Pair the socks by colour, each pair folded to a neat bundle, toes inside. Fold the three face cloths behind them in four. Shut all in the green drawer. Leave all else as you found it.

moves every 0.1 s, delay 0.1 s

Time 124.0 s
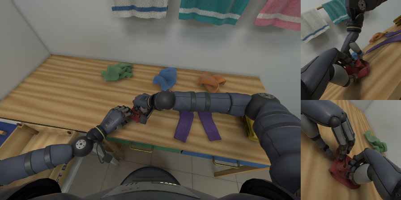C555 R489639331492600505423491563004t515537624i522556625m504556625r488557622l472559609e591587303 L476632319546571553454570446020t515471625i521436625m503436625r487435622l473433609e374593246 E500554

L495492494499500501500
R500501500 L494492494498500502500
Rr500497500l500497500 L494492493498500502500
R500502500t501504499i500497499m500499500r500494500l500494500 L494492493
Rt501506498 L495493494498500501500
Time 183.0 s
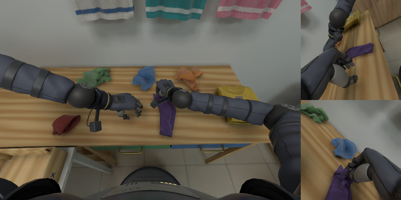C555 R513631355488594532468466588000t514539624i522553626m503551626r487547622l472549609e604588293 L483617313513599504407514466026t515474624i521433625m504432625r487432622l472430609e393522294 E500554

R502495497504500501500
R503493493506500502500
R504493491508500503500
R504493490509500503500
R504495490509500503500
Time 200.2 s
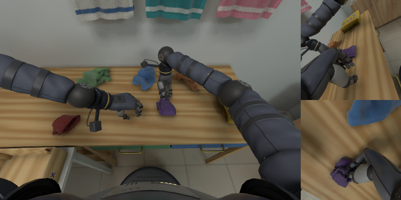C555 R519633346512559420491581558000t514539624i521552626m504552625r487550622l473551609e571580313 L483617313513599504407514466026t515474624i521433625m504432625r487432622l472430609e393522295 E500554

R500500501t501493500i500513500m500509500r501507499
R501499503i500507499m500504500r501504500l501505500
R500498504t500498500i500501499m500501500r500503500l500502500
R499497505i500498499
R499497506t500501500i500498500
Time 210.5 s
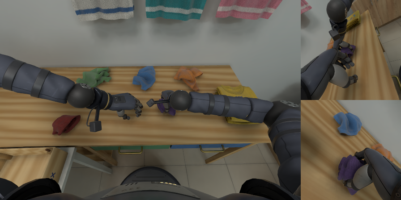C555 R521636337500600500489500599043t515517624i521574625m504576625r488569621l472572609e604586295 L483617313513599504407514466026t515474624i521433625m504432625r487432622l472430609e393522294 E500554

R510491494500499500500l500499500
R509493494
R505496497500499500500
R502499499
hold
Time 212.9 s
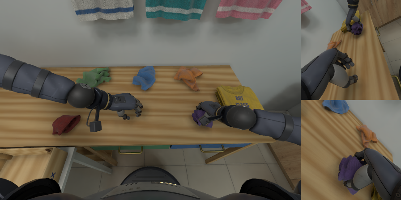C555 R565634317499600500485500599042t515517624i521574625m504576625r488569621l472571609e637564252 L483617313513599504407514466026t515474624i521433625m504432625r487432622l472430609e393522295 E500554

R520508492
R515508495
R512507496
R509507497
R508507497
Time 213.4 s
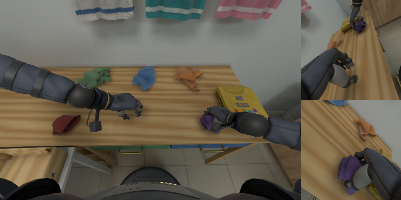C555 R573638314500600500485500599042t515517624i521574625m504576625r488569621l472571609e639560246 L483617313513599504407514466026t515474624i521433625m504432625r487432622l472430609e393522295 E500554

R506506498
R504504499
hold
hold
hold
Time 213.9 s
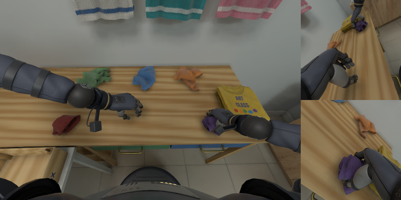C555 R576641313499600500485500599042t515517624i521574625m504576625r488569621l472571609e639559245 L483617313513599504407514466026t515474624i521433625m504432625r487432622l472430609e393522295 E500554

R500501499500500499500t500498500i500502500m500502500r500502501l500502500
Rt499483500i501518499m499517500r500515502l500512499
R500501500t499466496i500533496m499537495r500537497l496537490
R500501500t500463492i500541490m500539492r500545490l498538487
Rt502472489m500525492r500535489l499529485
Rt500486492i500515493m500512494l502513490
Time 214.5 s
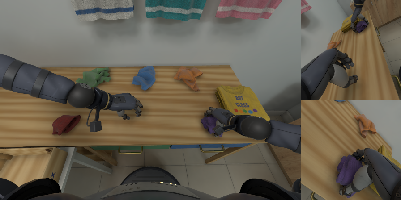C555 R576641313500600500485500599096t515481620i521612619m504614620r487611617l470609599e639559245 L483617313513599504407514466026t515474624i521433625m504432625r487432622l472430609e393522295 E500554

Rm500505497r500506497
Rt500499499l501503497
hold
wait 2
R500499500
R500498500
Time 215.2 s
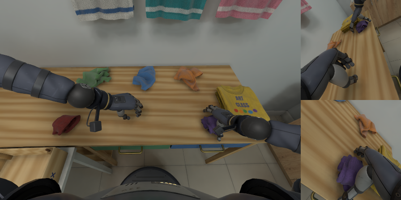C555 R576641313500600500485500599096t515473614i521621614m504622615r487622612l472618592e639559245 L483617313513599504407514466026t515474624i521433625m504432625r487432622l472430609e393522295 E500554

R500497500
R500496500
R500495500
R500492501
R500489502
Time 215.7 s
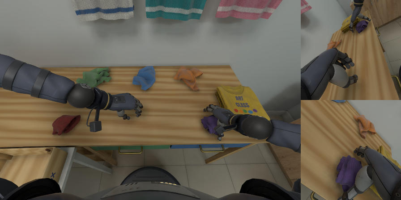C555 R576639313500600500485500599096t515473614i521621614m504622615r487622612l472618592e639558244 L483617313513599504407514466026t515474624i521433625m504432625r487432622l472430609e393522295 E500554

R500486504
R500483506
R500479509
R499478511
R500476513
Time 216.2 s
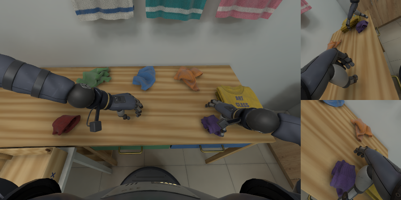C555 R576630316500600500485500599096t515473614i521621614m504622615r487622612l472618592e639557244 L483617313513599504407514466026t515474624i521433625m504432625r487432622l472430609e393522295 E500554

R500477513
R500481513
R499485512
R500491507
R500497502
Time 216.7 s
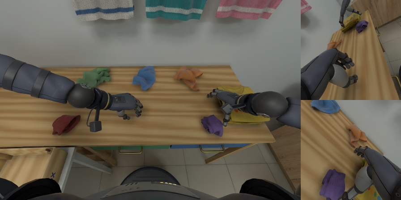C555 R575620323500600500485500599096t515473614i521621614m504622615r487622612l472618592e639556246 L483617313513599504407514466026t515474624i521433625m504432625r487432622l472430609e393522295 E500554

hold
hold
Ri500499500
Rt500503503i500496504m500498502r500499501
Rt501508506i500488508m500493506r500495503l500499501
Rt499512507i500488508m500488508r500493505l500494505
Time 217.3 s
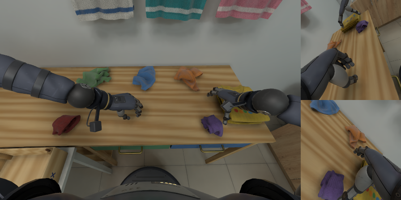C555 R576620323500600500485500599096t515476617i521617618m504619618r487620613l472617592e639556246 L483617313513599504407514466026t515474624i521433625m504432625r487432622l472430609e393522295 E500554

Rt500512506i500489505m500487507r500489507l500491508
Rt501508504i500494503r500493505
Rt501504502m500496502r500492504l500494504
Rt500501501
hold
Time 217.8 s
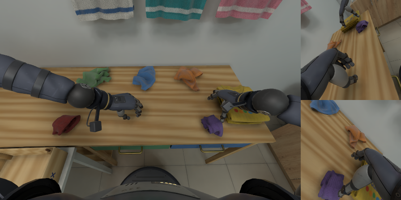C555 R576620323500600500485500599096t516488623i521606624m504607625r487608621l472605601e639556246 L483617313513599504407514466026t515474624i521433625m504432625r487432622l472430609e393522295 E500554

R499500501t499508501i500488501m500491500r500490501l500493504 L500500502t500505500i500495500m500495500r500495500l500495500
R497500502t499516501i500485501m500488500r500487501l500491505 L499500507500499500500
R493499505500499500500t500516501i500487500m500488500r500487500 L498500514500497501500m500497500
R489498507500498500500t500513500i500489500m500488500r500489500l501493503 L497500522500496501500e506497503
R485497509500498500500t500513500i500488500m500488500r500489500l501490503e496505518 L496500529500495501500e505497503
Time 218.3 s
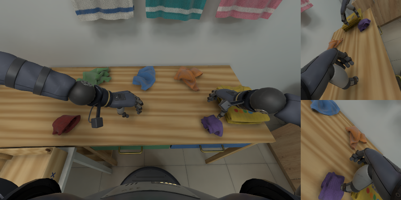C555 R573619325500600500484500599069t515505624i521588625m504592625r488591622l472595607e638558249 L482617319512599505408513463036t515478624i521428626m504428625r487427622l472425609e395521295 E500554

R483497511500498500500t500513500i500488500m500488500r500488500l500490502 L495500535499494502500e508496505
R482497513500497500500t500512500i500489500m500488500r500488500l500489501 L494499538499494502500e511496507
R482498512500497500500i500495500m500489500r500489500l500488500 L495499537500494502500e511496507
R482498512500497500500t500502500i500496500m500495500r500495500l500495500 L495500535500494501500e511498507
R483498511500497500500t500502500m500497500r500497500l500495500 L496500533499494501500e511500507
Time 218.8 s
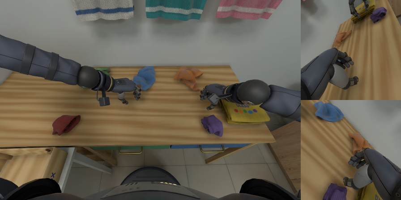C555 R564618331500600499479501598038t515520624i521574625m504574625r488574622l473578609e635562261 L479617337508600505412510453036t515479624i521428626m504428625r487427622l472425609e400518299 E500554

R484497511500497500500t500503500i500496500 L496499532499494501500e508503507
R485498510501497500500t500501500i500499500 L497500531500494502500e498514506
R484499511501497500500m500499500 L497500531500495501500e490525505
R483499511500497500500 L496500530500495501500e490528505
R484499512500497500500i500501500 L497501528499495501500e494523505
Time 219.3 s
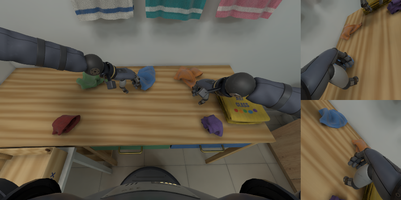C555 R555617337500600500474500597035t515521624i521572625m504572625r488573622l472575609e631565271 L478617354506600504417507444036t515479624i521428626m504428625r487427622l472425609e400527302 E500554

R485500512500497500500 L498503527500495501500e500521507
R485500512500496500500 L499504527500495500500e503521508
R485500512500496500500 L499506527500495500500e505518508
R485500513500496500500 L499508527500495501500e510515510
R484500513500495500500 L499509526500495501500e512512510
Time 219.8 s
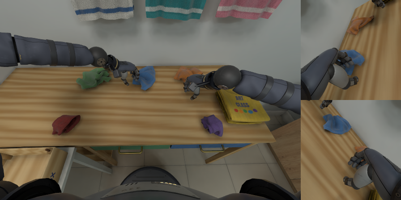C555 R547617344501600500467501594036t515521624i521572625m504572625r488573622l472575609e625567280 L477620368504600503423505437036t515479624i521428626m504428625r487427622l472425609e402537306 E500554

R485499512500495501500 L500509525500495500500
R486499511501496501500 L500510523500496500500
R488500511501496500500 L500509521500496501500
R489500510500497500500 L500508518500496501500
R490500508500497500500 L500507516500497500500
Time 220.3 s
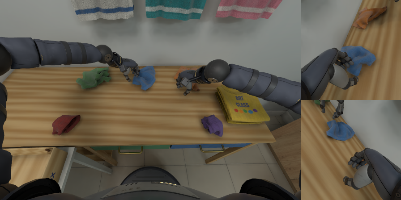C555 R540617350500600500460500592036t515521624i521572625m504572625r488573622l472575609e620569287 L477625380503600502428504431036t515479624i521428626m504428625r487427622l472425609e408544311 E500554

R493500506 L499506512500498500500
R495500504500498500500 L499504508
R497499502 L500502505501499500500
hold
R500500500
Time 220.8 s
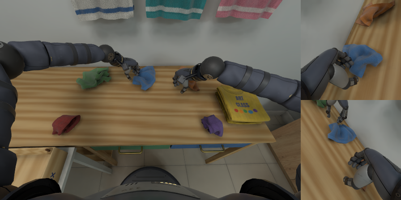C555 R537617352500600500457500590036t515521624i521572625m504572625r488573622l472575609e618569289 L477627384503600503430504429036t515479624i521428626m504428625r487427622l472425609e410547312 E500554

hold
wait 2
L499504500t500499500i500501500m500501500r500501500l500501500
L499508501
L499512501500501501500
L500515502
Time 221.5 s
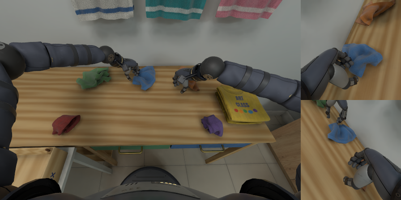C555 R538617352500600500458500591036t515521624i521572625m504572625r488573622l472575609e618569289 L476629385503600503430504429034t515478624i521429625m504429625r487428622l472426609e410549312 E500554

L500517501499502500500e504513502
L499516502e505511502
L499515502500501500500e503513501
L499513501e502513501
L499512500500501500500e501511500
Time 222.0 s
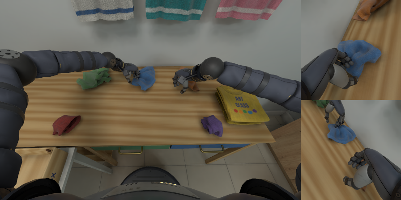C555 R538617352500600500458500591036t515521624i521572625m504572625r488573622l472575609e618569289 L476638386502600502428503431034t515478624i521429625m504429625r487428622l472426609e412556313 E500554

L499507501
R500500500 L499506500
Li500499500m500499500
hold
hold
Lm500498501
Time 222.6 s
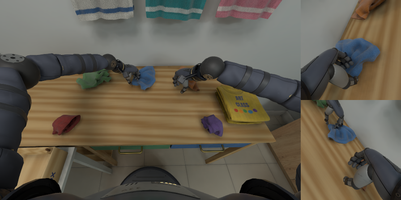C555 R538617352500600500458500591036t515521624i521572625m504572625r488573622l472575609e618569290 L476639386503600503427504432033t515478624i521429625m504430625r487428622l472426609e412557314 E500554

L499505500
hold
Lm500498501
Li500498501m500497501
L499506499
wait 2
L499506500m500497501
Li500498500
hold
Li500497500
hold
Lm500496502
hold
Lt500495500i500503501m500504501r500505500l500505500
L500506501m500505500
L501506502t500495500i500504500m500506500r500505500l500505500
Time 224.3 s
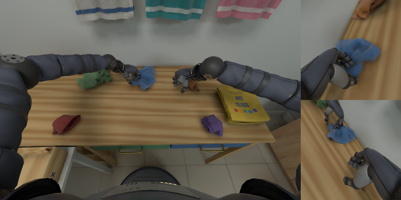C555 R538617352500600500458500591036t515521624i521572625m504572625r488573622l472575609e618569290 L476639387503600503427505431030t515475624i521430626m504431626r487431622l472429609e413558314 E500554

L501506501t500496500i500506500m500506500r500505500l500505500
L501506501t500496500i500505500m500505500r500505500l500505500
L501506501t500496500i500504500m500505500r500505500l500506500
L501506501t500496500i500505500m500505500r500505500l500506500
L501506501t500496500i500505500m500505500r500505500l500506500
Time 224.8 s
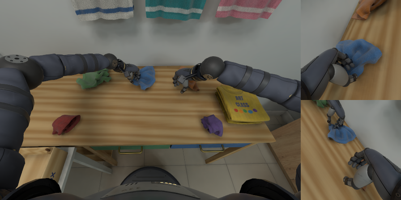C555 R538617352500600500458500591036t515521624i521572625m504572625r488573622l472575609e618569290 L478639388503600503427504431015t515469624i521438625m504439625r487438622l472437609e414559314 E500554

L501506501t500495500i500504500m500505500r500505500l501506500
L501506501t500495500i500505500m500505500r500505500l501506500
Lt500495500i500504500m500505500r500505500l500506500
L500505500t500494500i500504500m500505500r500505500l500506500
Lt500493499i500505500m500505500r500505500l500505500
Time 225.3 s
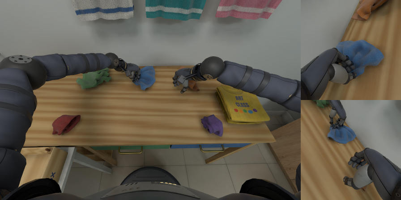C555 R538617352500600500458500591036t515521624i521572625m504572625r488573622l472575609e618569290 L479639389503600503427504431004t515464625i521446625m504446625r487446622l472447610e415559315 E500554

Li500505500m500505500r500506500
Lt500496499i500506499m500501500
Lt500488496i499505498m500503498
Lt501475492i499510496m500506497
Lt503465486i498516493m500509496
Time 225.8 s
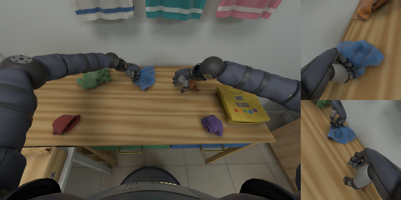C555 R538617352500600500458500591036t515521624i521572625m504572625r488573622l472575609e618569290 L479639389503600503427504431002t515465626i521448626m504448626r487453622l472451610e416559315 E500554

Lt504464484i498518492
Lm501510495
Lt503465483
L499504499
R498501502 L498502499
R497501502500501500500 L497499499
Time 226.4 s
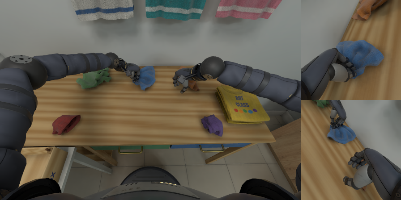C555 R537617352500600500458500591036t515521624i521572625m504572625r488573622l472575609e618569290 L479639389503600503427504431000t515462626i521447626m503448626r487453622l472451610e415559315 E500554

R495501503500502500500 L496496498
R494502503501502500500 L495493498
R493502503501502500500 L495490497
R492502503500502500500 L496490497
R492502504500502500500 L495491497
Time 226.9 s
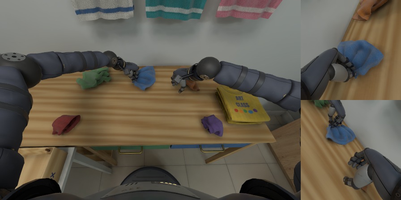C555 R535618354500600500461500592036t515521624i521572625m504572625r488573622l472575609e615570292 L477636387502600502427503431000t515462626i521447626m503448626r487453622l472451610e413556313 E500554

R491503505500502500500 L493493496
R489503505500502500500 L491495495
R487503505500502500500 L488496494
R485504506500502500500 L483496493
R484505506500502500500 L479496491499501500500e483493491
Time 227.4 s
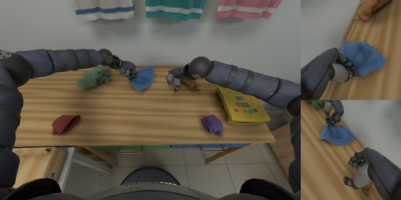C555 R529619356500600500464500593036t515521624i521572625m504572625r488573622l472575609e609573297 L472633385502600502427503431000t515462626i521447626m503448626r487453622l472451610e406553311 E500554

R482505507500502500500 L477497489e482494490
R481505507500502500500 L476497489e480497488
R482505507500502500500 L476498489
R484504507501502500500 L478498491
R486504506e487500508 L481498492
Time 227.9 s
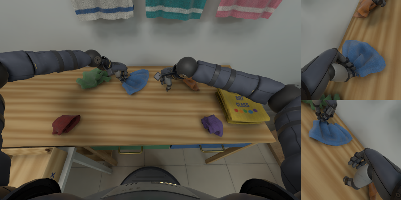C555 R520622360500600500467500595036t515521624i521572625m504572625r488573622l472575609e600575303 L460631379502600502427503432000t515462626i521447626m503448626r487453622l472451610e396551304 E500554

R489503504500501500500 L485499493
R492502503 L489499495
R495502501 L494500497
hold
hold
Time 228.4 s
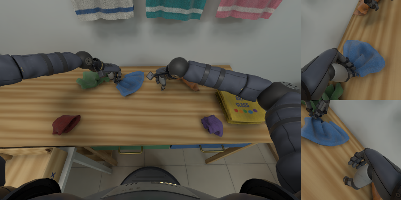C555 R515624362500600500469500595036t515521624i521572625m504572625r488573622l472575609e597575305 L454631377502600501427503432000t515462626i521447626m503448626r487453622l472451610e392552301 E500554

R501500500
hold
hold
R501499499501499501500 L500497498501500500500
R503499498502498501500 L501492497
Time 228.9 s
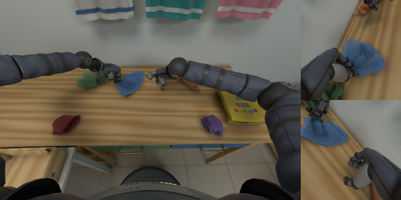C555 R515624362500600501468499595036t515521624i521572625m504572625r488573622l472575609e597576304 L454631377502600502427503432000t515462626i521447626m503448626r487453622l472451610e392551301 E500554

R507499497503496501500 L503486496501501499500
R509498496504493502500 L505482494502502498500
R511497496505491503500 L506477492502502498500
R512496495506491503500 L507474491502502498500e492485491
R513497494506490503500 L507471490502503497500e492485491
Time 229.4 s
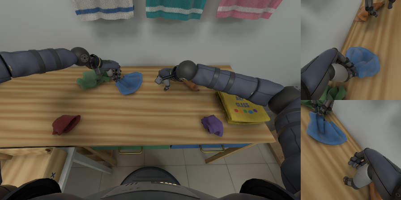C555 R520622360496600508457491590036t515521624i521572625m504572625r488573622l472575609e606575299 L456620374505600505425507434000t515462626i521447626m503448626r487453622l472451610e389546298 E500554

R513497494506490503500 L507471490503503497500e491488490
R512497494506490504500 L507471490503503497500
R511497494506490504500 L507473489502503497500
R511496495506491505500 L508473489502503496500
R512497494506491505500 L508474488503504496500
